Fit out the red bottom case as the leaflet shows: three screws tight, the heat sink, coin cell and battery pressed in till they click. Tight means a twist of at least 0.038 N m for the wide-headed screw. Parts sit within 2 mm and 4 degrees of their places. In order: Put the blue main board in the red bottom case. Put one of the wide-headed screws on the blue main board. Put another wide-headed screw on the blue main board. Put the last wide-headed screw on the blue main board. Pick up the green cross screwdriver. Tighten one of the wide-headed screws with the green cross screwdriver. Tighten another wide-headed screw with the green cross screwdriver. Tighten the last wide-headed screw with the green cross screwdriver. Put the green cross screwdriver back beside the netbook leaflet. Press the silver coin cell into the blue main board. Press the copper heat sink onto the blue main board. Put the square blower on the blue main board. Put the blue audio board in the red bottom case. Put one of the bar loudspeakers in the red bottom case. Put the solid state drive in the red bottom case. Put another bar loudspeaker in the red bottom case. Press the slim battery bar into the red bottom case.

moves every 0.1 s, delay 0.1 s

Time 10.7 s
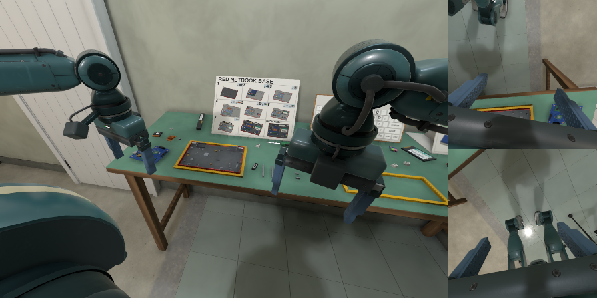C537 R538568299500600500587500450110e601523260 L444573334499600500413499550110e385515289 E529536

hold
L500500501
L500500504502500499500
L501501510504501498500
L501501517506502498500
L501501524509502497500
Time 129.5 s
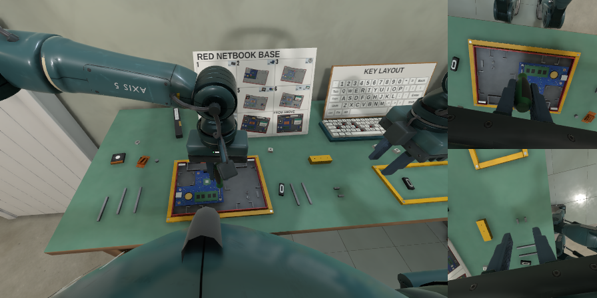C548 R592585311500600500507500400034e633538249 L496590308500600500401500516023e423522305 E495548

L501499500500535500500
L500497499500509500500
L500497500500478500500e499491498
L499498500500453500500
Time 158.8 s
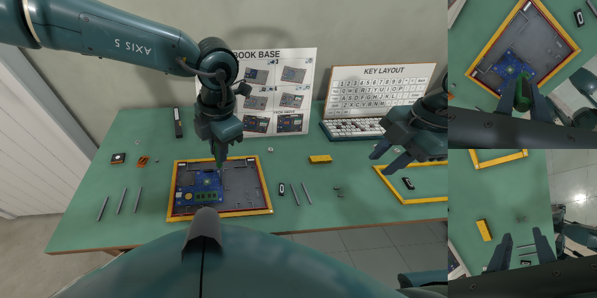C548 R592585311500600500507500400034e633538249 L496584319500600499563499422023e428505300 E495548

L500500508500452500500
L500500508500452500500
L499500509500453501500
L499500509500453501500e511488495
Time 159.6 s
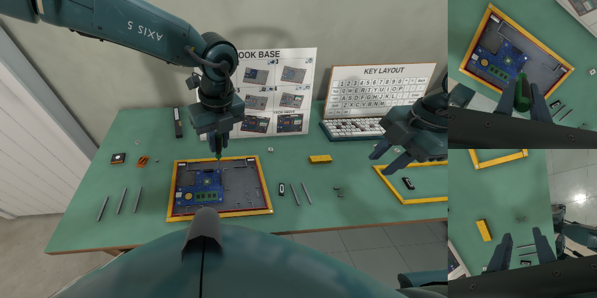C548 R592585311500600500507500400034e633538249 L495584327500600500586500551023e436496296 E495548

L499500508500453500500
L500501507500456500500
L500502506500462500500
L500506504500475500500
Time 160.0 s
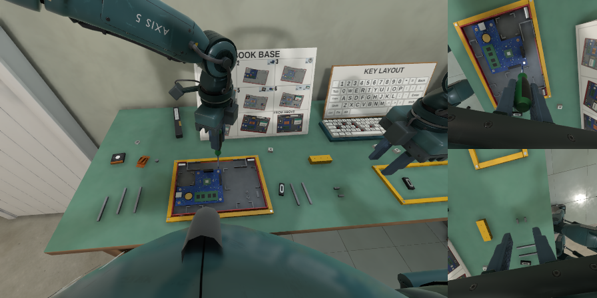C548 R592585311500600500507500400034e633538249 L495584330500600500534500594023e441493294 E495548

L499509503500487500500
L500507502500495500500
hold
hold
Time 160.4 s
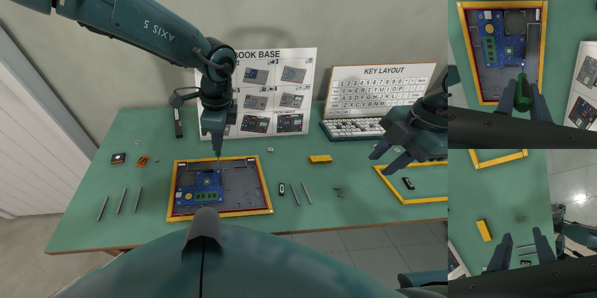C549 R592585311500600500507500400034e633538249 L495587331500600500516500599023e443493294 E495548

hold
L499500500
L499501499500499501500
L499503499
L500503500
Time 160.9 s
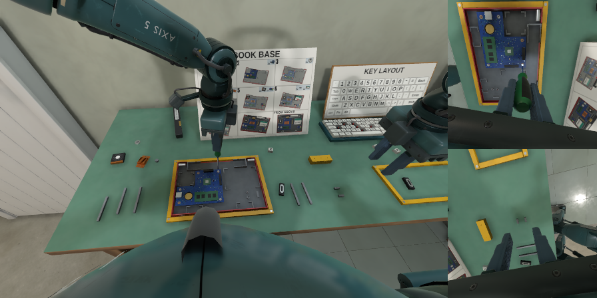C548 R592585311500600500507500400034e633538249 L495588331500600500516500599023e444493294 E495548

L500503500
L500503500
L500503500
L500502500
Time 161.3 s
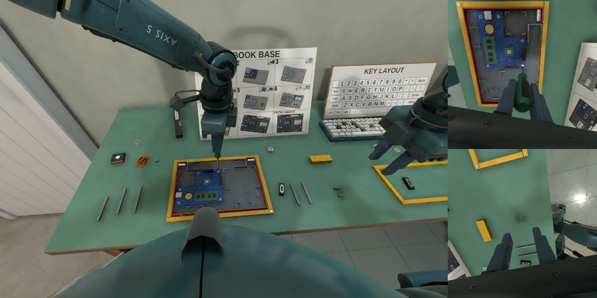C548 R592585311500600500507500400034e633538249 L495589331499600500516500599023e444494295 E495548

L500502500
L500502500
L500502500
L500500500
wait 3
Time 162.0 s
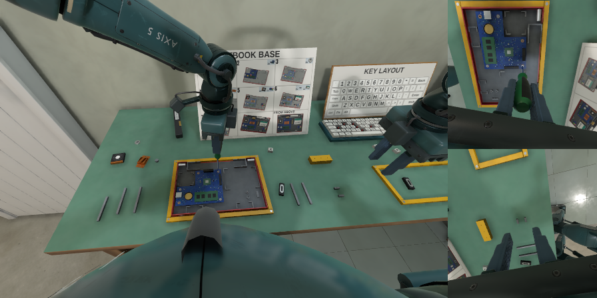C548 R592585311500600500507500400034e633538249 L495590331499600500516500599023e444494295 E495548

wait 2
L501501500
L501502500501504499500
L501502500501525499500
L500502500500547499500
L500502500500558500500
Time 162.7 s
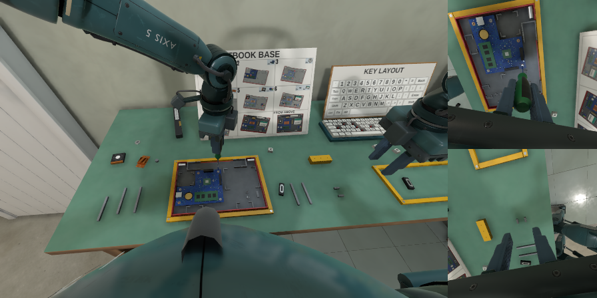C548 R592585311500600500507500400034e633538249 L495590331500600501540500592023e443495296 E495548

L499502499500561500500
L499502499500561500500
L499502500499561500500
L499502500499561500500
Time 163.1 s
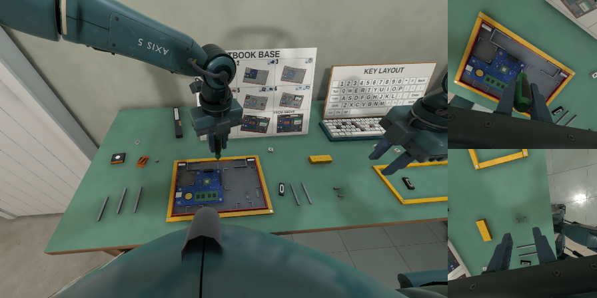C548 R592585311500600500507500400034e633538249 L495590331500600501596500527023e436501299 E495548

L498502500500560500500
L498502500500560500500e490512504
L498502500500561500500
L499502500500561500500
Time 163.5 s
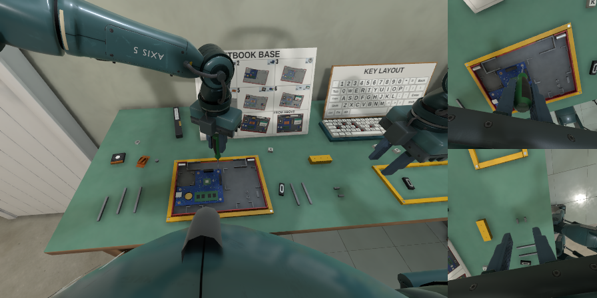C548 R592585311500600500507500400034e633538249 L494590331500600500581500442023e432507302 E495548

L499502501500557500500
L499502501500536500500
L499502500500513500500
hold
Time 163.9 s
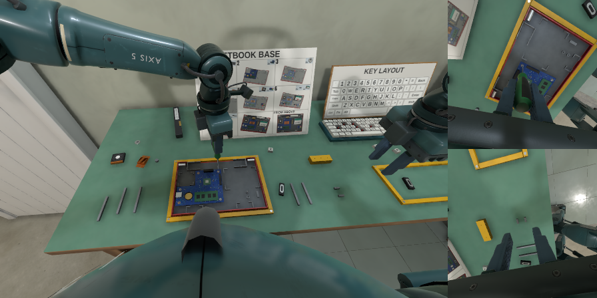C548 R592585311500600500507500400034e633538249 L494590331501600500529500404023e429512303 E495548

L500502500
L500502500500504500500
L500502500500525501500
L500502501500548501500e498507502
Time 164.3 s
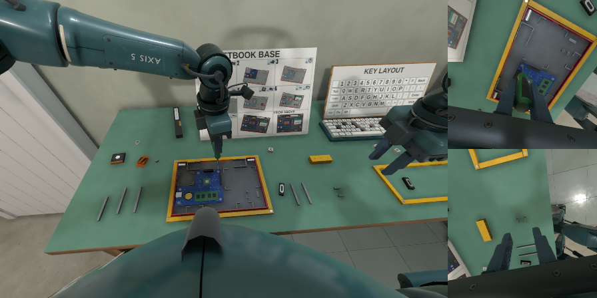C548 R592585311500600500507500400034e633538249 L494590331501600501523500403023e428513303 E495548

L500502501500558500500
L500502501500560500500
L500502501500561500500
L500502501500561500500
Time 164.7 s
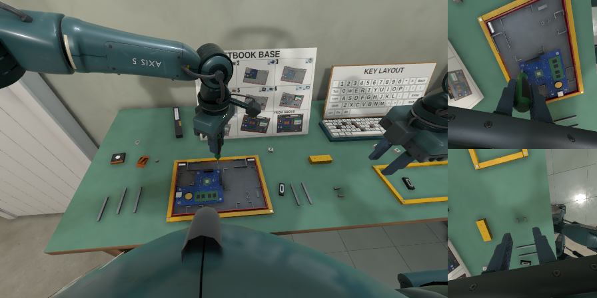C548 R592585311500600500507500400034e633538249 L494590331500600500442500419023e427516304 E495548

L500502501500561500500e498508502
L501502501500561500500
L501502500500561500500
L501501500501556500500
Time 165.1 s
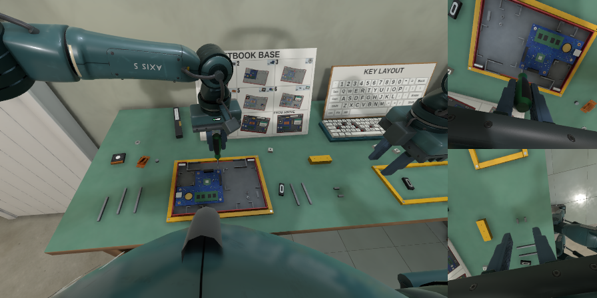C548 R592585311500600500507500400034e633538249 L495590332500600500400500495023e426521305 E495548

L500499500500536500500
L500497500500509500500
L500497500500477500500
L500498500500453500500e502490498
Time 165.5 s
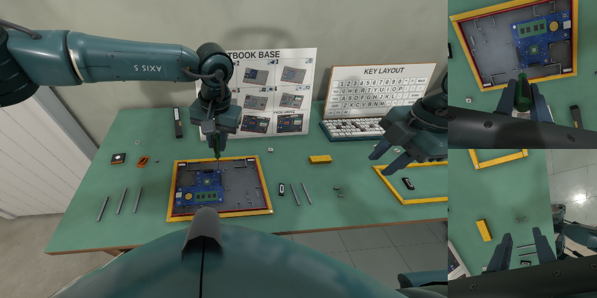C549 R592586311500600500507500400034e633538249 L495589331500600500405500530023e426523306 E495548

L499500500500443500500
L499500500500441500500
L499500499500440499500
L499499499500440499500e502488497
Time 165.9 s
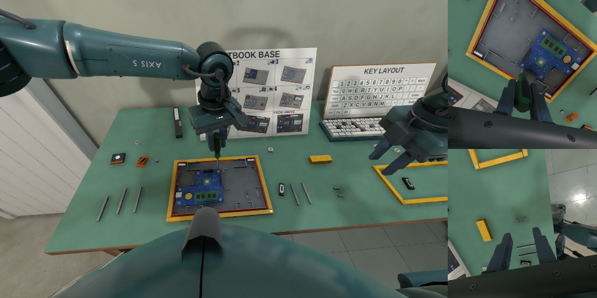C548 R592585311500600500507500400034e633538249 L494589331500600500414500449023e426519305 E495548

L499499499500440500500
L500500499499440500500
L501500499499440499500
L500500499500440500500e505487496
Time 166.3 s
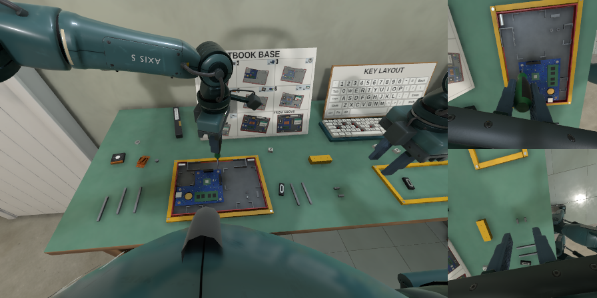C548 R592585311500600500507500400034e633538249 L494589331500600500486500401023e427515304 E495548

L500500499500440500500
L501500499500440500500
L501500499500440500500
L501499500500440500500e509485495
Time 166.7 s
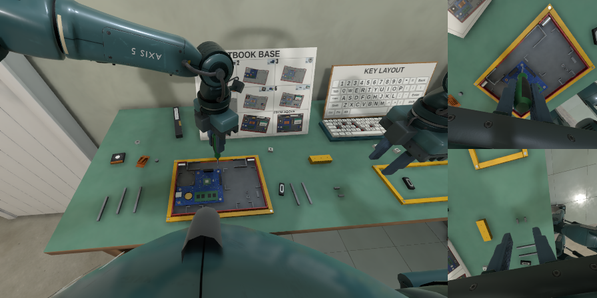C548 R592585311500600500507500400034e633538249 L494589330500600500569500427023e430510302 E495548

L501500500500440500500
L501500500500440500500
L501500500500440499500
L501499501500440499500e513484493
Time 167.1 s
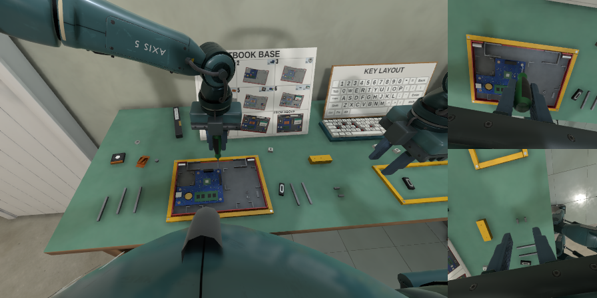C548 R592585311500600500507500400034e633538249 L495589330500600500600500509023e434504300 E495548

L501500500500440500500
L501500501500440500500
L500500501499440500500
L500499501499444500500
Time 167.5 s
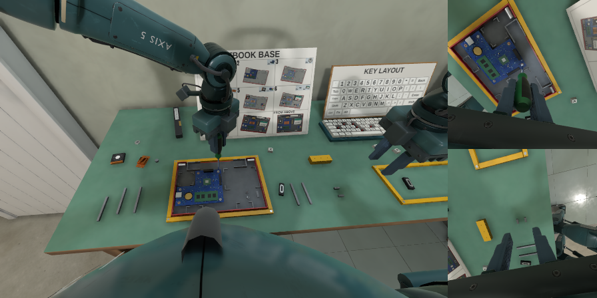C548 R592585311500600500507500400034e633538249 L495589331500600500555499583023e440497297 E495548

L500500501500465500500
hold
L500500500500498500500
hold
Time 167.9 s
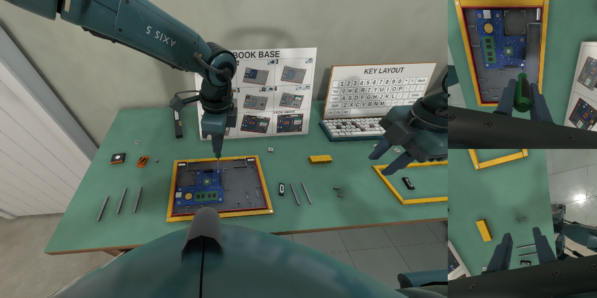C548 R592585311500600500507500400034e633538249 L495589331500600500516500599023e444494295 E495548

hold
L500502500
L500504500500505500500
L500503499500526500500
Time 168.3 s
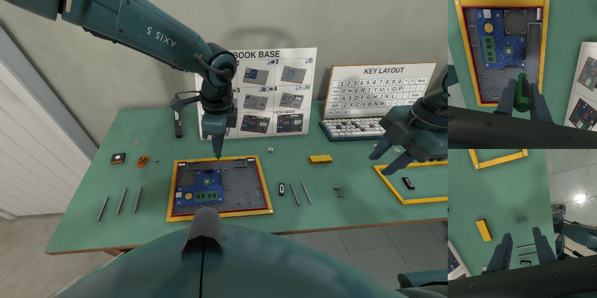C548 R592585311500600500507500400034e633538249 L495590331500600500516500599023e444494295 E495548

L500501499500547500500
L499501499500558500500
L499501499500560500500
L499501499500560500500
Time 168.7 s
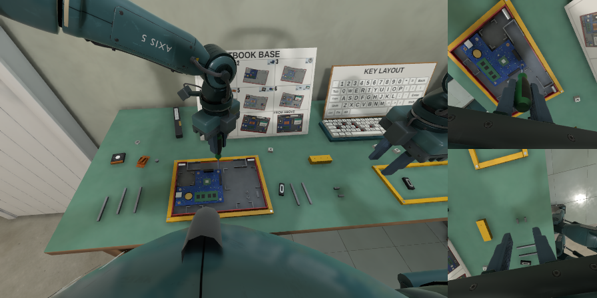C548 R592585311500600500507500400034e633538249 L495590331500600500576500565023e439498298 E495548

L499501499500560500500
L499501500500560500500e489513505
L499501500500560500500
L499501500500560500500
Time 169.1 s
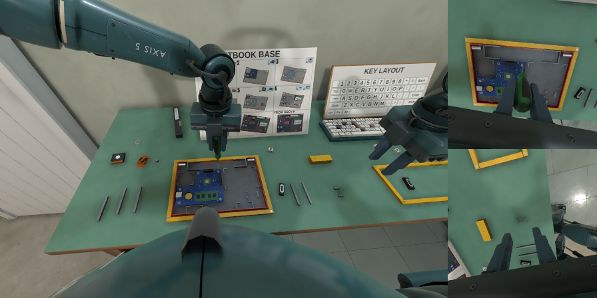C548 R592585311500600500507500400034e633538249 L495590330500600500598500481023e434504301 E495548

L499501500500560500500
L499501500500560500500
L499501501500560500500e494511504
L499501501500560500500
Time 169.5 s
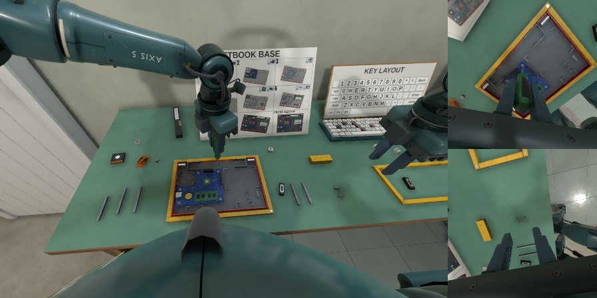C548 R592585311500600500507500400034e633538249 L494590331500600501547501412023e430511303 E495548

L500501501500560500500
L500501501500560500500
L500501501500560501500
L500501501500560500500e498509502
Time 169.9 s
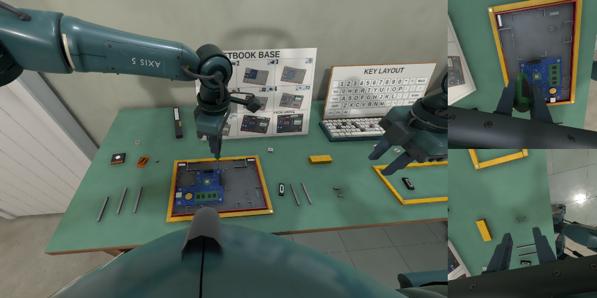C548 R592586311500600500507500400034e633538249 L494590331500600500460501408023e427516304 E495548

L501501501500560500500
L501501500500560500500
L501501500500560501500
L501501500500560501500
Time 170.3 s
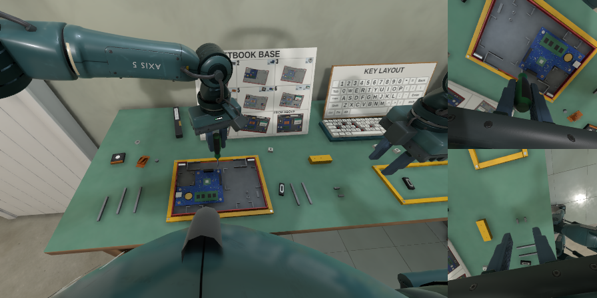C548 R592585311500600500507500400034e633538249 L494590331501600500404501474023e426520305 E495548

L501500500500556500500e499505501
L500498500500535500500
L500496500500509500500
L500496500500478500500
